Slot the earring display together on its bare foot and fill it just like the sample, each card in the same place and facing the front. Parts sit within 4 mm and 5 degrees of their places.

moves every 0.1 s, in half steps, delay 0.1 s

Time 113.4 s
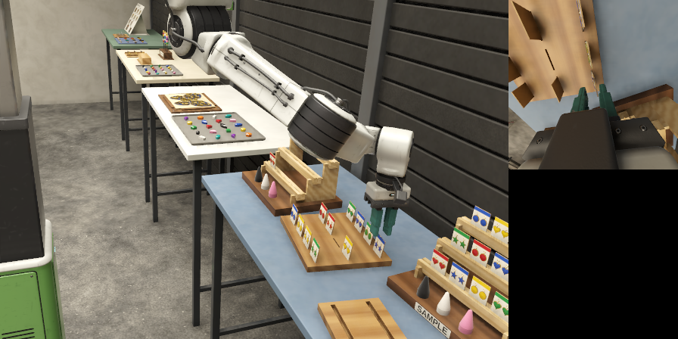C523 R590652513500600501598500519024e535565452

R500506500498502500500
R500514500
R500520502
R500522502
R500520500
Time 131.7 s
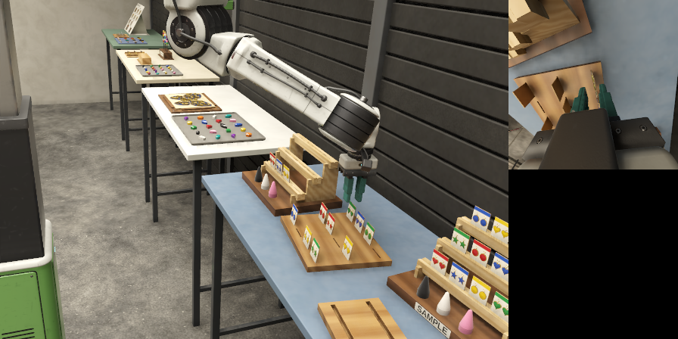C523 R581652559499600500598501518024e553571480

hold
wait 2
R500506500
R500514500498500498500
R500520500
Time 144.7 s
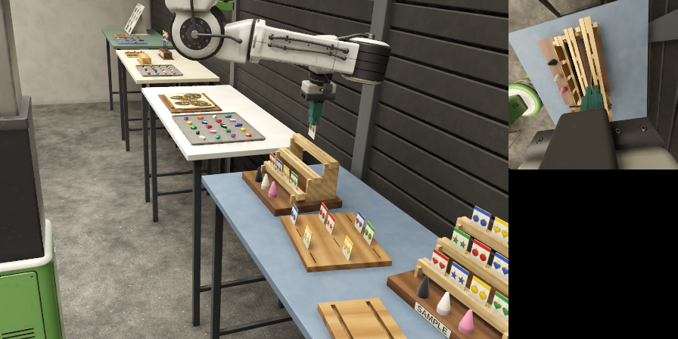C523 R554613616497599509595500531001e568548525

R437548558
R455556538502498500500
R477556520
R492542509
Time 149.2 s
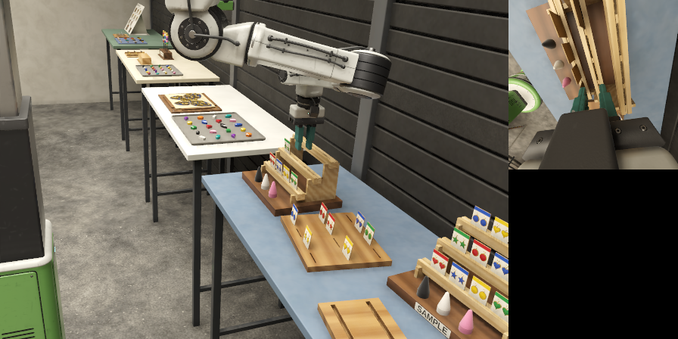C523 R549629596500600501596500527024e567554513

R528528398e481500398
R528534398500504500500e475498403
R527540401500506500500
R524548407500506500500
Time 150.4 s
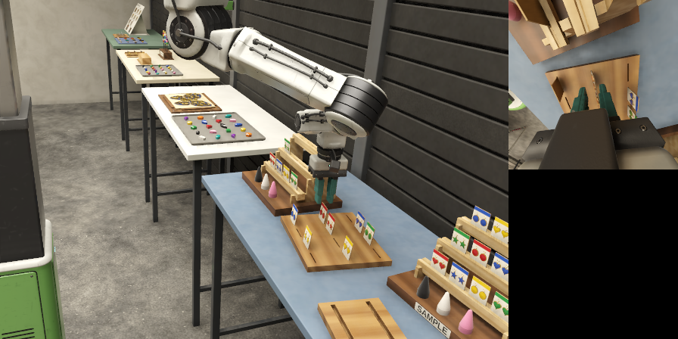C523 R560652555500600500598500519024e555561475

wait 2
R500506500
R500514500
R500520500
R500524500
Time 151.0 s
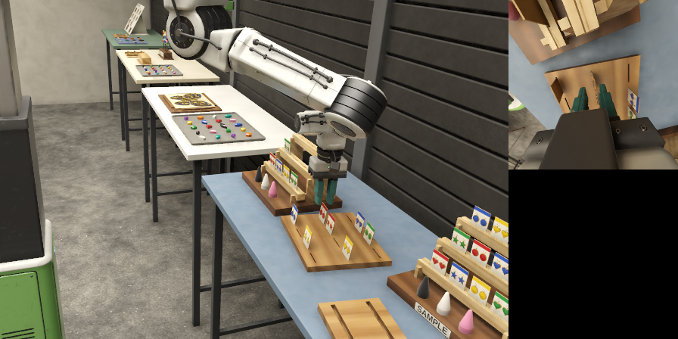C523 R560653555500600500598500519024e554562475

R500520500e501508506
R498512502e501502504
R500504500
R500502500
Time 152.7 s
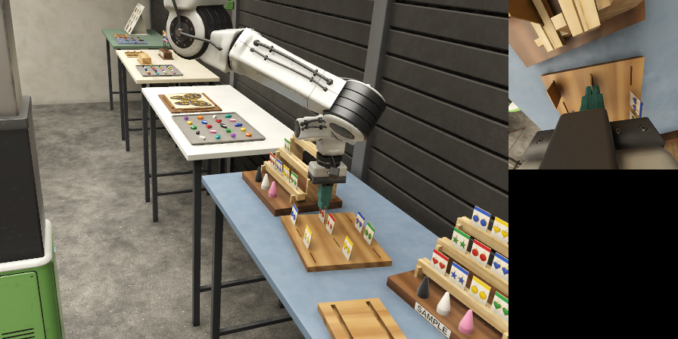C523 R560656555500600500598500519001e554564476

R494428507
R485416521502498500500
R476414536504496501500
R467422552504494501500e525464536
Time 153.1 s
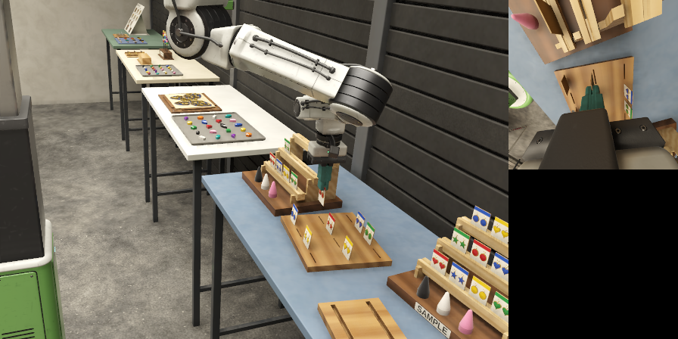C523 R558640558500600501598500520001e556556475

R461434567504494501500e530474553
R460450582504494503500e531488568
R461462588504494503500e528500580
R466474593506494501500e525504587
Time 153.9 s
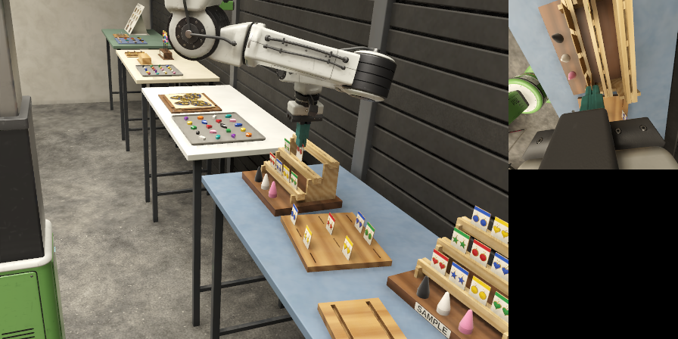C523 R545624595498600508596500529001e567552505

R499512592506494501500e499510582
R503518574504494501500
R505522554504494501500
R502522529
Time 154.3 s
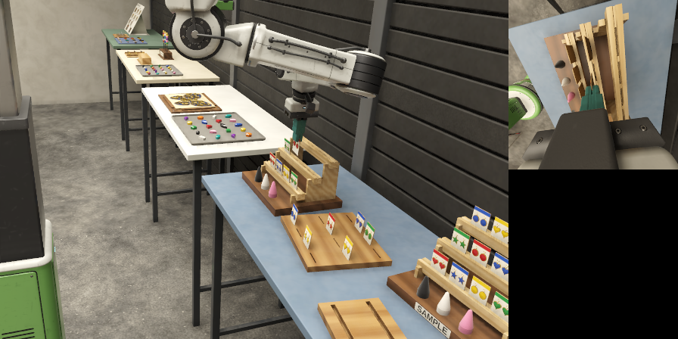C523 R545628614496599511594500533001e566556525

R502516511
hold
R500502500
hold
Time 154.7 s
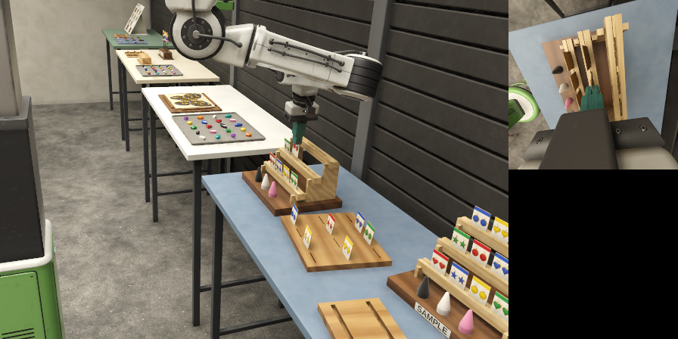C523 R545630616496599511594500534001e566558526

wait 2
R500502500
R500506498502500500500
R498510498
R498510498
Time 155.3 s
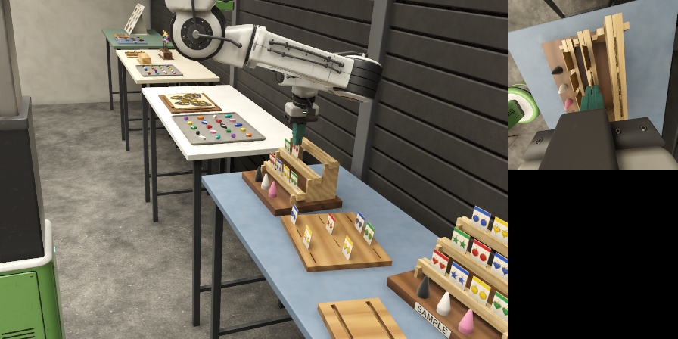C523 R545631615496599512594500534001e565559525

R500510498
R502508498498500500500
R500508498494500499500
R500506502490500498500
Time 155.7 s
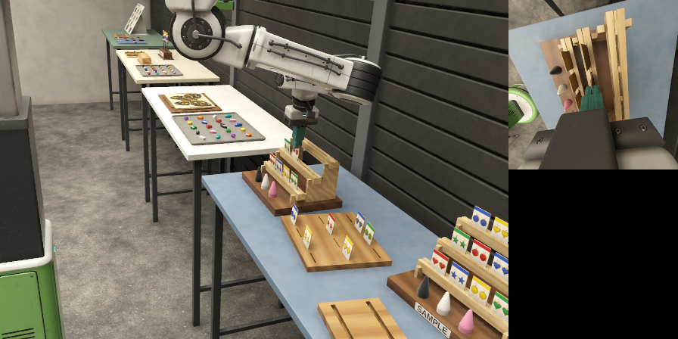C523 R545633615496599511594500534001e565560525

R497506504489500496500
R497506505489500496500
R497508505491500496500
R499506504493500496500
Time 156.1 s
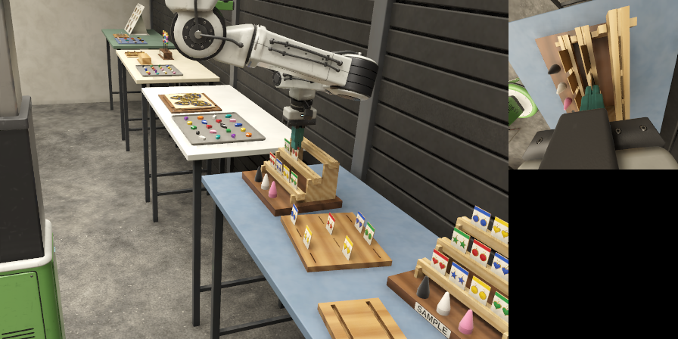C523 R545635616499600502594500534001e565559533

R500502502
hold
hold
R500500500500500500513
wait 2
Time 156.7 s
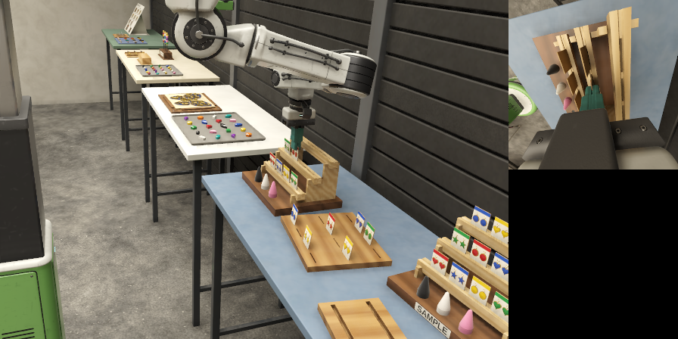C523 R545635616500600500594500534001e564558534

hold
hold
hold
R498494500
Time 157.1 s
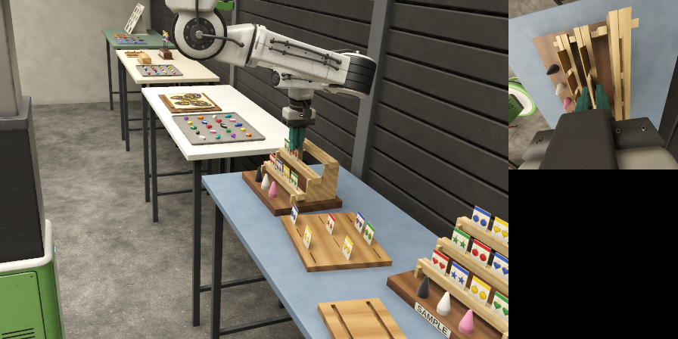C523 R545635616500600500594500534014e564558534

R498484500
R501472494500500500510e508476493
R502460480
R503458458500502500500
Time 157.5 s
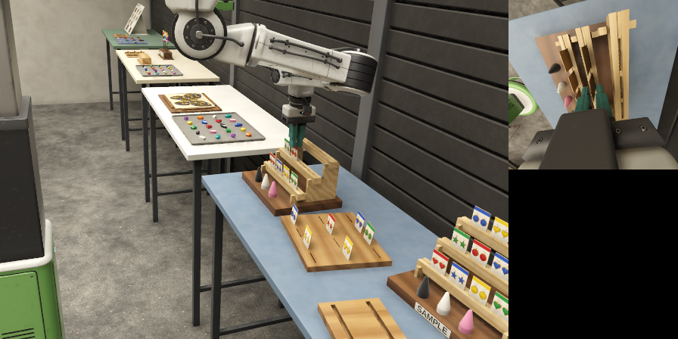C523 R545632616500600501594500534014e565556534

R507472430500506500500
R513488409500506500500
R519504400500506502500e503494398
R525514399e497492399
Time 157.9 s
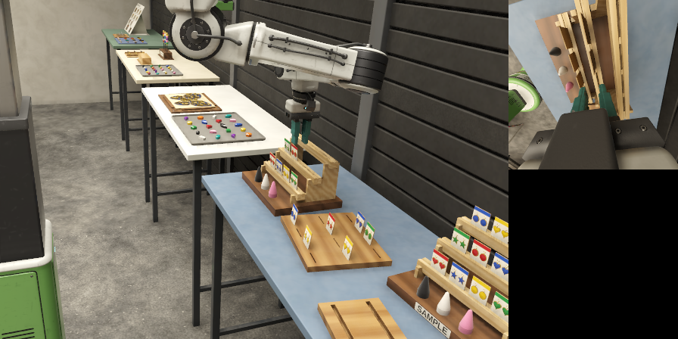C523 R546626602500600501595500531024e567553520

R531520400498504500500
R539524404500506500500
R544528407
R550530410498504500500
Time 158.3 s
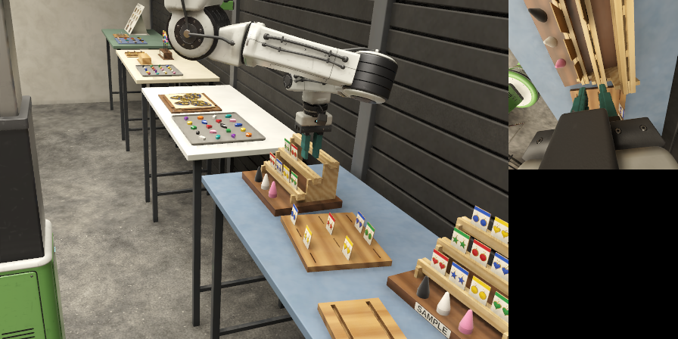C523 R553630581500600501596500527024e565552497

R555532415498504500500e476494428
R560534421500504500500e476494438
R565536424500504500500e475500444
R566538428500506500500e477500452
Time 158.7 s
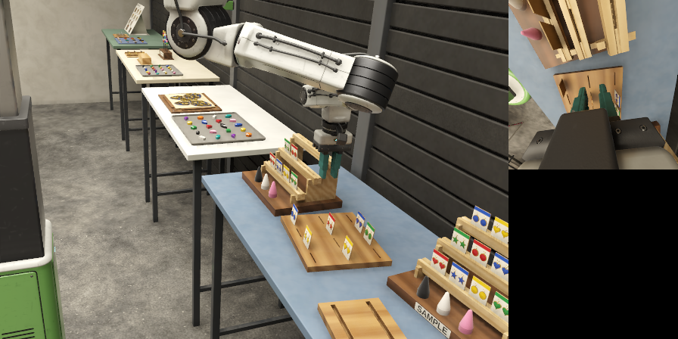C523 R565637562499600501597501524024e560552480

R567538434500506500500e481506465
R563538442e485512476
R550536455498504500500e489514485
R535530471e495510495
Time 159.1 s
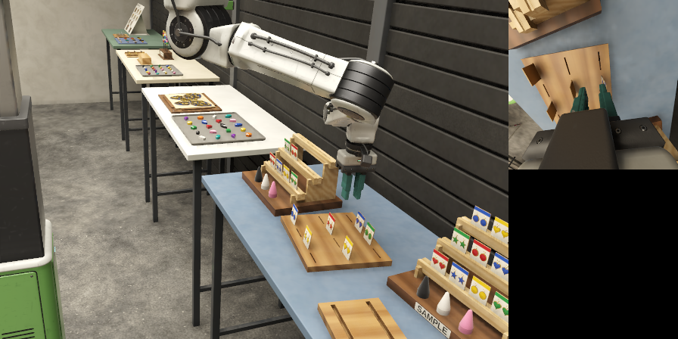C523 R579646548499600501598501521024e555553472

R519522486500502498500e498508500
R507514495
R500506498
hold
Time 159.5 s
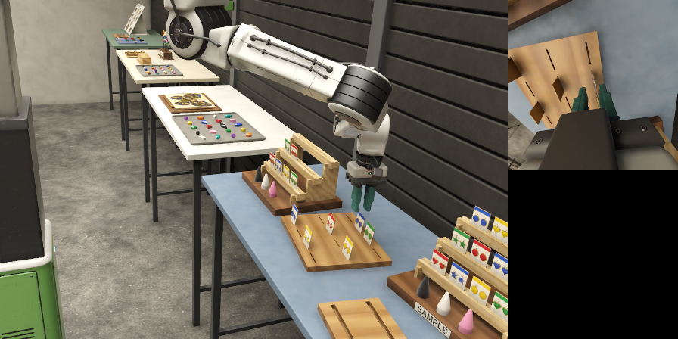C523 R584651544499600501598500520024e555555472

R500500500
hold
hold
R500506500
R500514500500502502500
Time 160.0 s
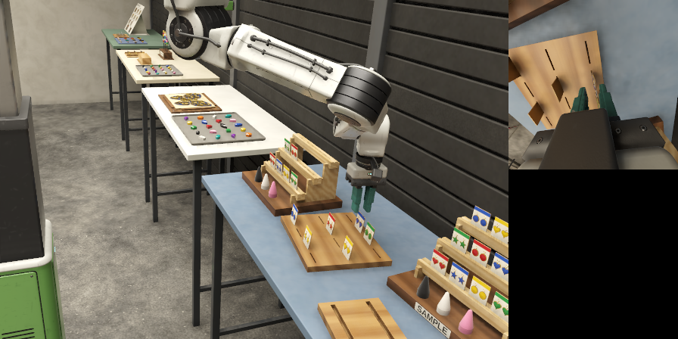C523 R584652544500600500598500519024e555556472

R500522502
R500524502
R500520502
R500512500
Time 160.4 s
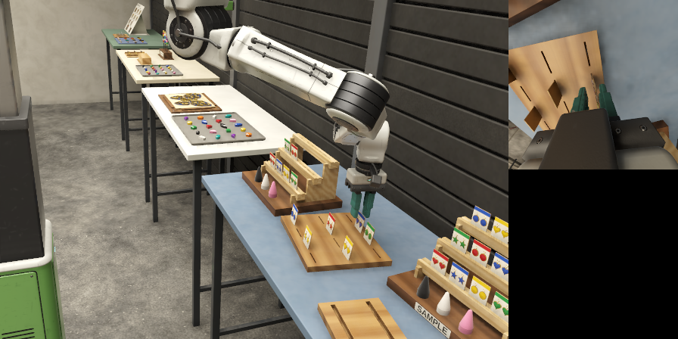C523 R584656544499600500598501519024e554559473

hold
hold
R500500500498500500476
hold
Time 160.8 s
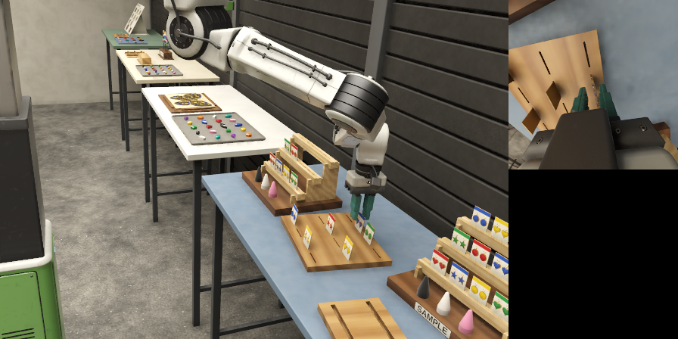C523 R584657544499600500598501519024e554560474

R500500500500500500500
hold
hold
hold
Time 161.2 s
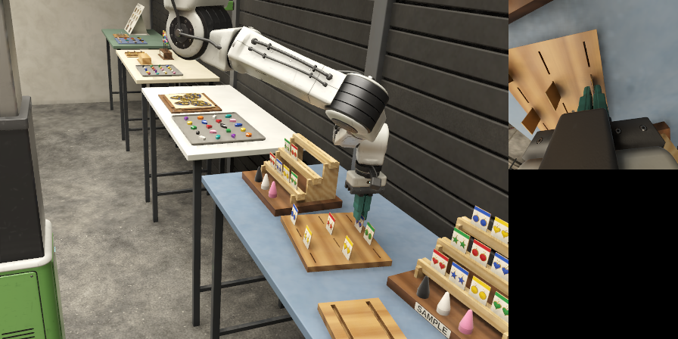C523 R584658544499600500598501519003e554560474

R500496500
R500488500
R498474500
R492450507
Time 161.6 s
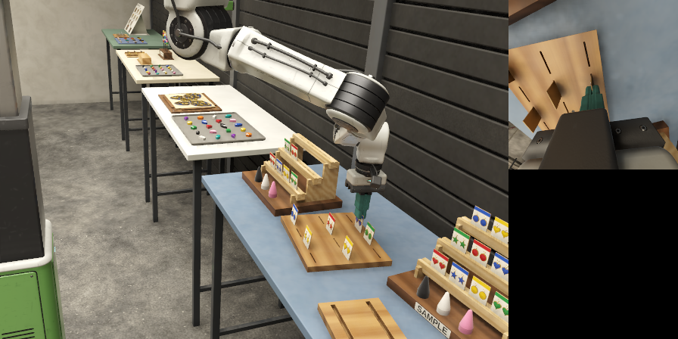C523 R584655544499600500598501519001e555558473

R483430515502498500500
R467424530504496501500e507456495
R454426543504494501500e510460502
R443436556504494501500e513474515
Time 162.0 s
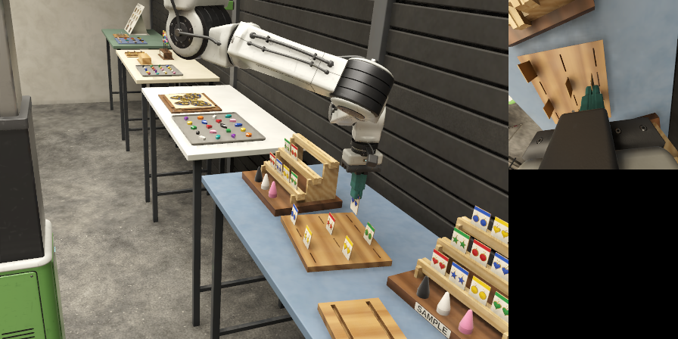C523 R579641549499600502598501521001e555552471

R439444565504494501500e517482526
R440452573504494503500e522488539
R441462577504496503500e524498550
R445468585504496501500e526502561
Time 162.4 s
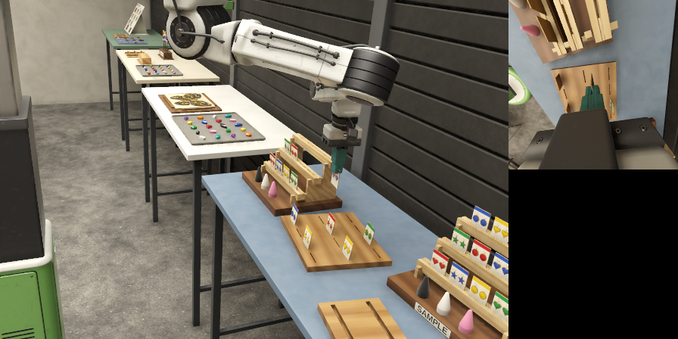C523 R566630563498600504597501525001e559547477

R449474587504494501500e526504569
R452480592505494503500e524508579
R458486595505494503500e521512584
R466496595506494501500e516516587
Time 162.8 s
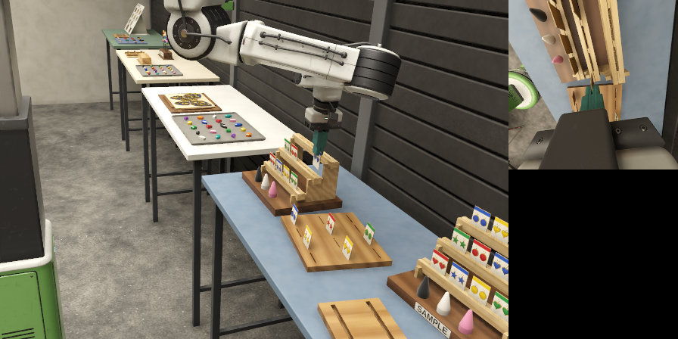C523 R556625582496600507596501529001e565548492

R473504590506494501500
R480516574504494501500
R487524552504494501500
R494524527
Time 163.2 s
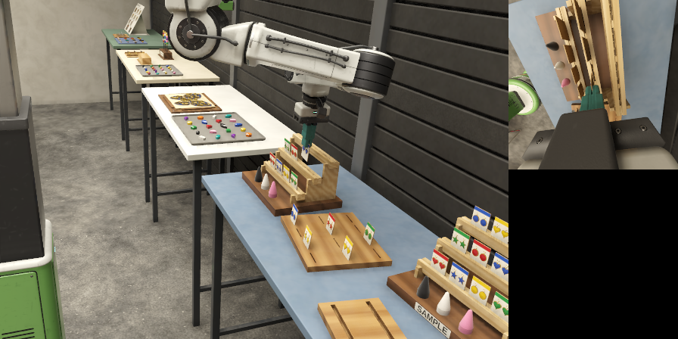C523 R550628601495599510594501534001e567553512

R498518508
hold
R500502500
hold
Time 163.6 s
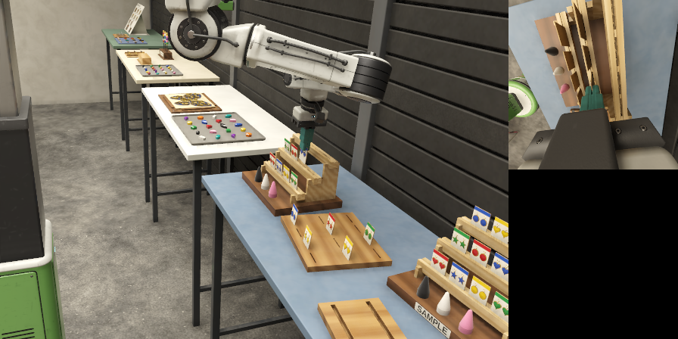C523 R550630602495599511594501534001e567555513

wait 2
R500502498
R500506498
R500508498502500498500
R500510498
R500510498
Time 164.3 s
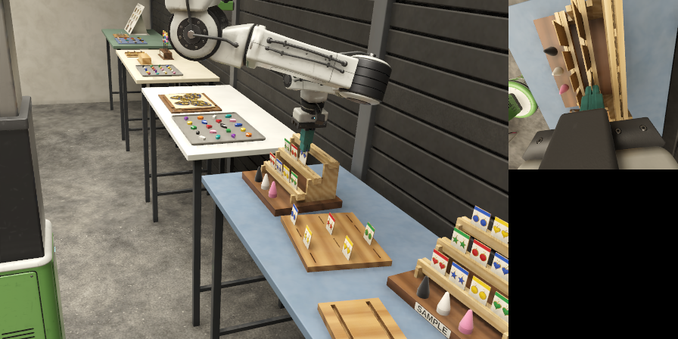C523 R550631602495599512594500534001e566556512

R500508498498500500500
R500506498494500499500
R500506502491500496500
R499506504489500496500
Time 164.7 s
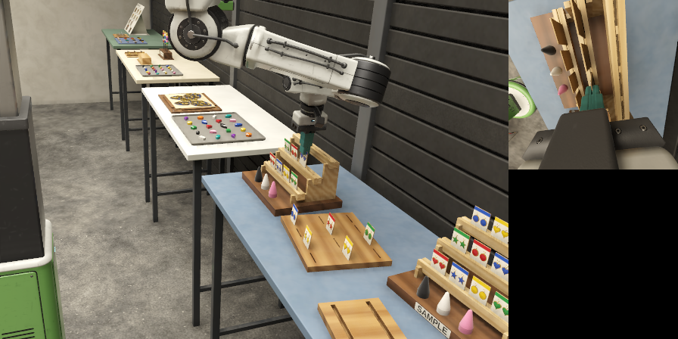C523 R550633602496599510594500534001e566557513

R497506505491500496500
R497506505491500496500
R497506505491500496500
hold
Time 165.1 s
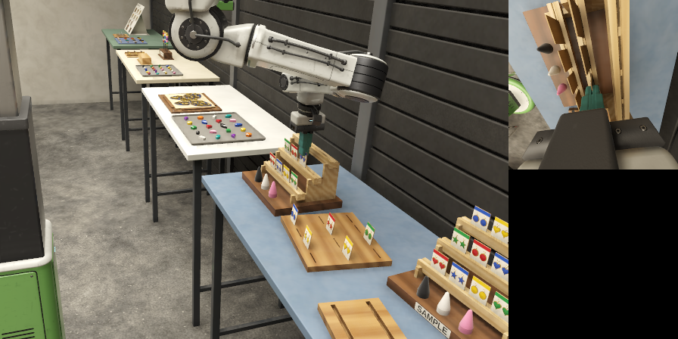C523 R550635603499600502594500534001e567556521

hold
R500500500
hold
R500500500500500500513
Re502492502
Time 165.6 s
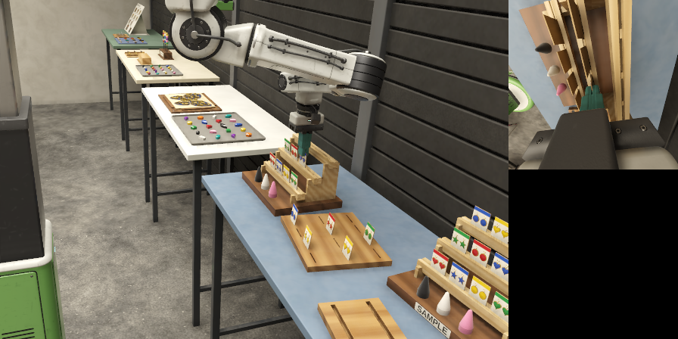C523 R549635603500600500594500534001e566556521

hold
hold
hold
hold
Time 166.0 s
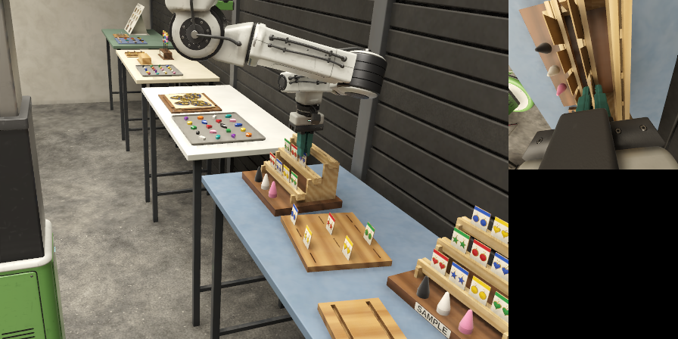C523 R549635603500600500594500534014e567555522

R500496500
R500488500
R498476498
R499464485500502500500
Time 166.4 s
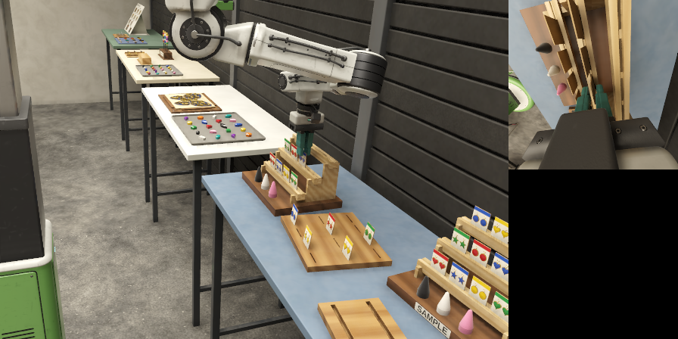C523 R549634603500600500594500534014e567555522

R498458469500502500510
R496466442500504502500
R495482417500506502500e499484418
R496500401500506500500e491490404
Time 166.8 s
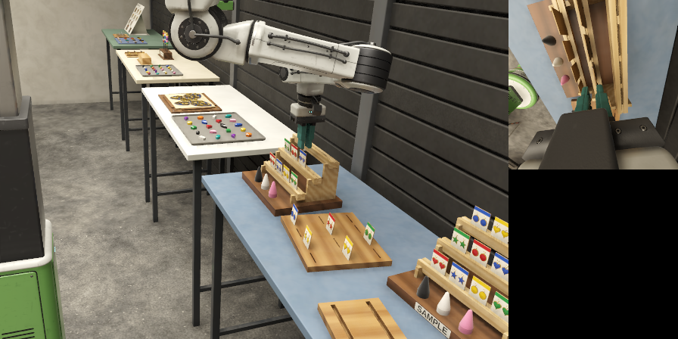C523 R549627596500600500595500532014e568550514

R495510397500506500500e484496399
R495518397e478500401
R495522399500504500500
R495526399500506500500
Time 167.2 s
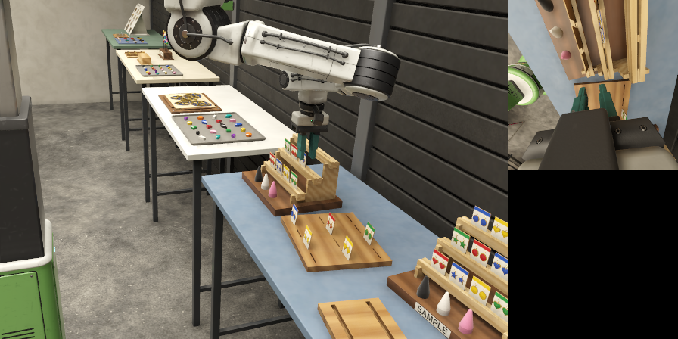C523 R548628575500600501596500529024e565549492

R494530401
R494532401498504500500
R494534401498504500500
R494536401500504500500e442494414
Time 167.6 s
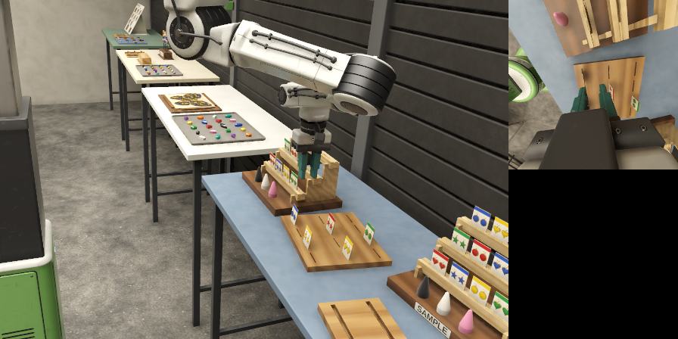C523 R547635553500600501597500525024e555551471

R495538405500506500500
R497540409500506502500
R495542415500506502500
R496540430
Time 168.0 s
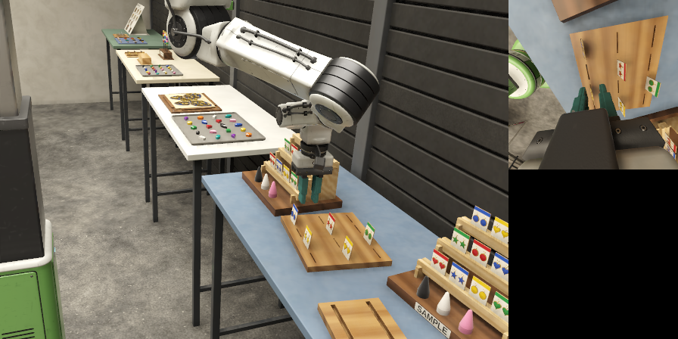C523 R546643532499600501598500521024e542550454

R496534450500504500500
R498526473
R498518489
R500510498
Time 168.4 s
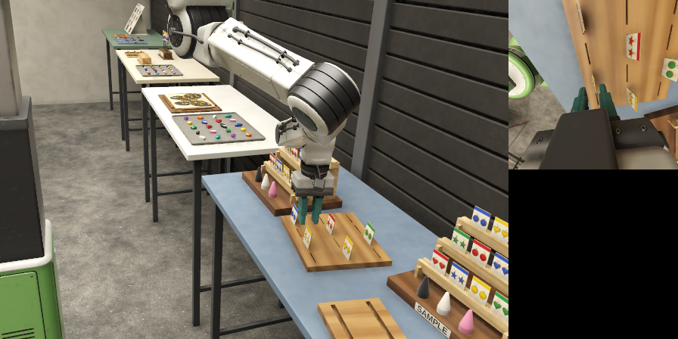C523 R545651521499600501598501519024e534552446

hold
hold
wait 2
R500504500498500500500
R500512498
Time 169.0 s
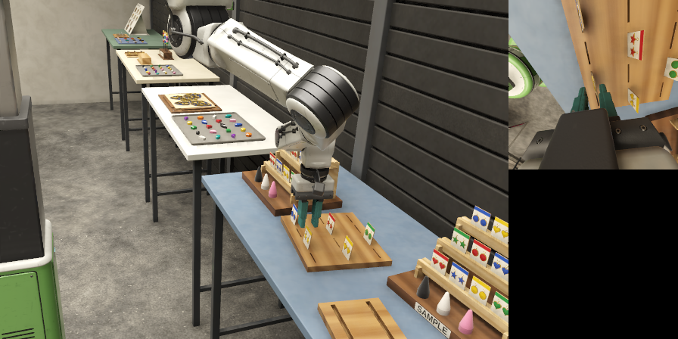C523 R545652521499600500598501518024e534553446

R500518498
R500520500500498498500e486528497
R500518500e480536496
R500512500e480532496
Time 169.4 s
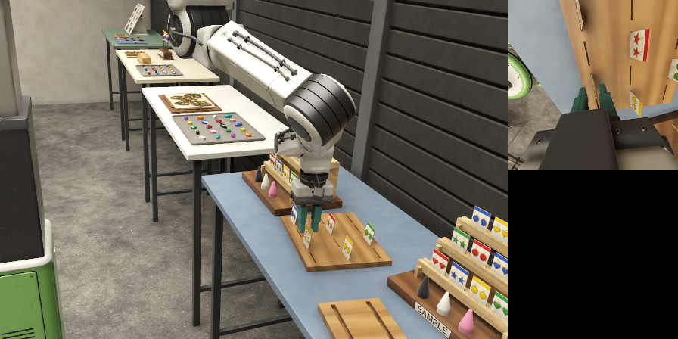C523 R545656521500600500598500519024e533556446

hold
hold
hold
R500500500500502500476
hold
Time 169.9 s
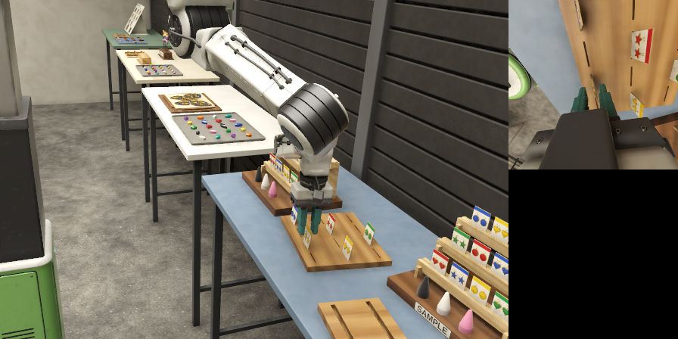C523 R546657521500600500598500519024e530560446

hold
hold
hold
hold
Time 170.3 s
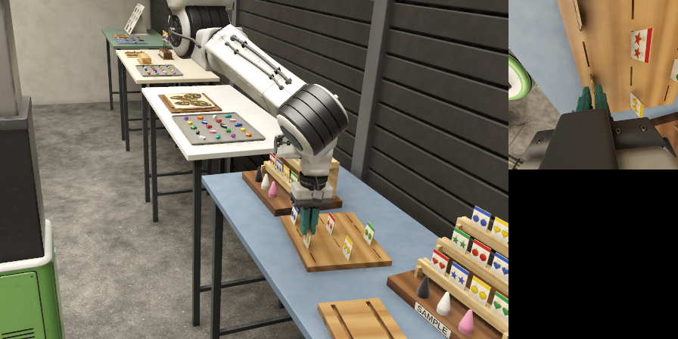C523 R546657521500600500598500518006e530560446

hold
R500500500
R500492500
R500480500
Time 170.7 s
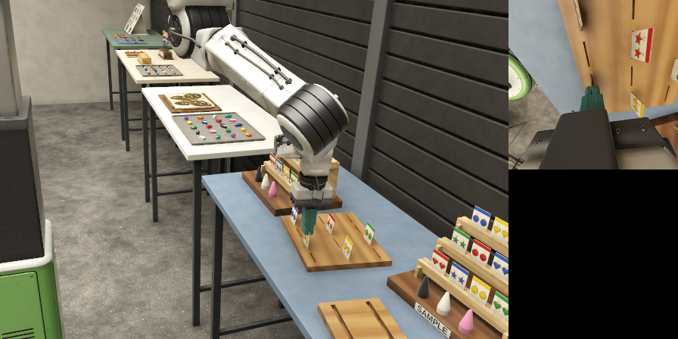C523 R545657521500600500598500519001e530560446

R501462513500498500500
R505444534502496500500
R508436559504494501500
R510438580504494501500
